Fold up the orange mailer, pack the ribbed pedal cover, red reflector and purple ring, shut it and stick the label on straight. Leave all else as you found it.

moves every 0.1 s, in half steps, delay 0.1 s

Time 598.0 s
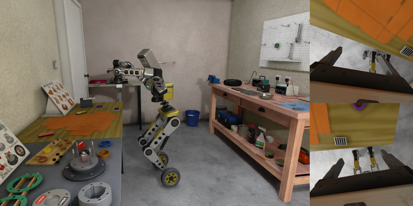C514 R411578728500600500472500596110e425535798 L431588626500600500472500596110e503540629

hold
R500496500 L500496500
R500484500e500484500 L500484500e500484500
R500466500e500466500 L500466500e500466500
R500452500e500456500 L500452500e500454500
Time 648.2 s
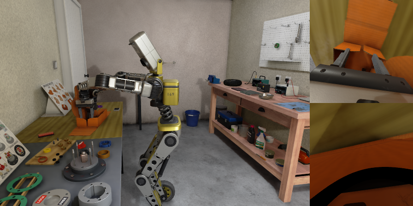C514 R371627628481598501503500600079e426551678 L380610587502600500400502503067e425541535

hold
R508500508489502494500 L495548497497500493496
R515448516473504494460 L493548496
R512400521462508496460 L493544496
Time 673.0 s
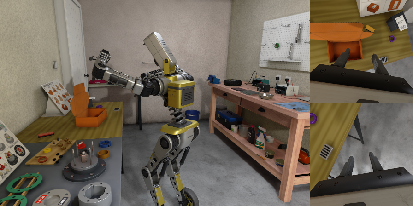C514 R458601717465587535571500571045e545539718 L385549634458589516530497595072e417526559

L443414424498474498500
L438440417498472498500
L433476412500470498500
L433528414500472498500
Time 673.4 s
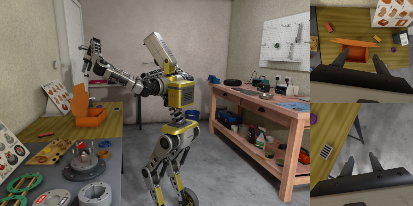C514 R458601717465587535571500571045e545539718 L372532617458591508511497599072e419521557

L438570419498474498500
L441590422498474498500
L443590424498474498500e495542456
L445590424499476496500e498538463
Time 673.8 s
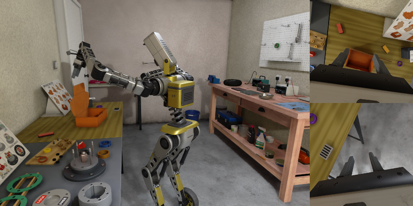C514 R457601717465587535571500571045e545539718 L359543599460591499490497599072e418529549

L444590426501476496500e499538469
L445592424500474498500e497538475
L445590424498474498500e498534483
L445590424498476498500e496528491
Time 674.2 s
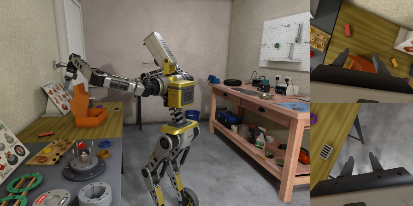C514 R458601717465587535571500571045e545539718 L346565581463593491469498595072e417539541

L444590426500476498500
L445590424500476498500
L445590424499476496500
L446594429499476496500
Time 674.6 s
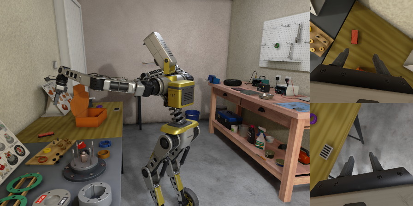C514 R458601717465587535571500571045e545539718 L335582566467593485455499589072e416543542

L450598438500480498500
L466608458500486500500
L482612480500492500500
L493578494
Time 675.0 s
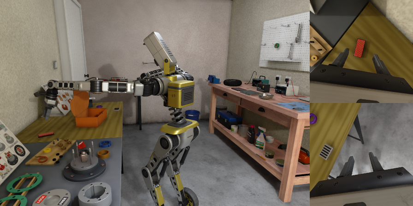C514 R458601717465587535571500571045e545539718 L326603553472594480442500581072e412551552

L498534502
L500506502
hold
hold
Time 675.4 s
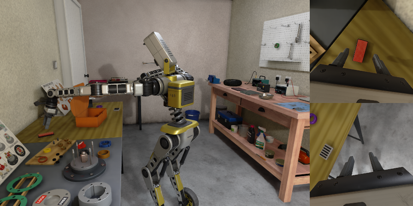C514 R458601717465587535571500571045e545539718 L325614552473594480441500581072e411556555

hold
hold
L502498500
hold
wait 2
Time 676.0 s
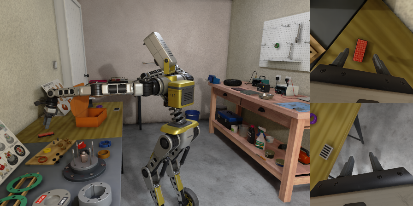C514 R458601717465587535571500571045e545539718 L325614552473594480441500581072e411555555

L501542496500504500500
L499580494500508502500
L499570494
L500534498500502500500
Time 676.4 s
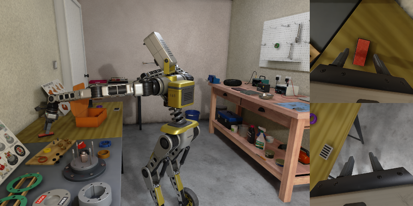C514 R457601717465587535571500571045e545539718 L325624551471594480444500583072e411559555

L500510500
L500504502
hold
hold
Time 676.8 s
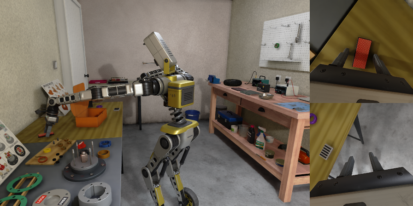C514 R458601717465587535571500571045e545539718 L325627551472594481444500583072e411562556

hold
L500500500500500500460
L500500500500500500460
L500500500500500500460
L500500500500500500482
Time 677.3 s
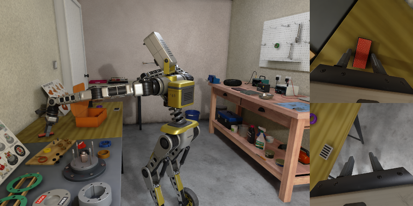C514 R458601717465587535571500571045e545539718 L325627551471594481444500583042e411562556

hold
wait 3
L500446500
L500392502
L500366500
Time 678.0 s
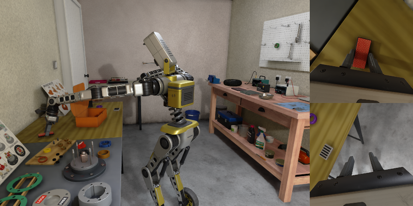C514 R457601717465587535571500571045e545539718 L325623551471594481444500583041e412560554

L500378500
L500426498
L500474500
hold
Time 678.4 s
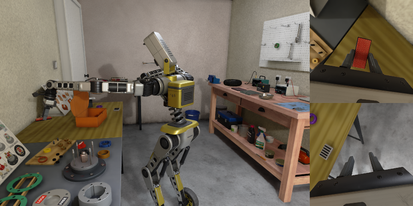C514 R458601717465587535571500571045e545539718 L325599551471594481444500583041e412549552

hold
L500500500
hold
hold
L498500500
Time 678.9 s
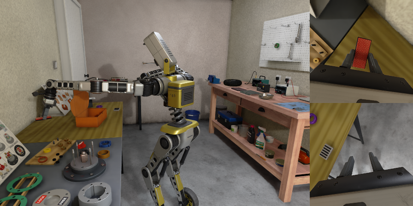C514 R458601717465587535571500571045e545539718 L325599551472594481444500583041e412549552

hold
L500500500
hold
hold
